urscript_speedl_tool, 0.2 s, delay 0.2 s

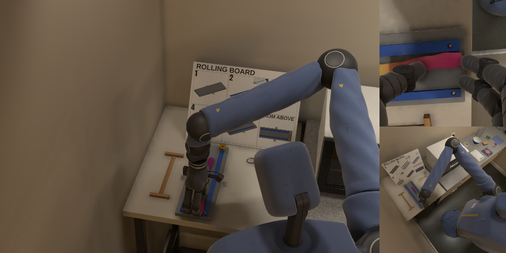R 26 1483 1410, 0 100 1, -36 1 -93, 45, tips 0 -35 177, 15 33 178, -15 33 178. Base. Camera 1527, 0 63 78, 100 0 0

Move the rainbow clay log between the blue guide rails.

speedl(in_tool([0.000, 0.000, 0.000, 0.00, 0.00, 0.00]), a=5)
rq_move(180)
set_thumb([0.000, 0.000, 0.000])
set_index([0.000, 0.000, 0.000])
set_middle([0.000, 0.000, 0.000])
set_base([0.000, 0.000, 0.00])
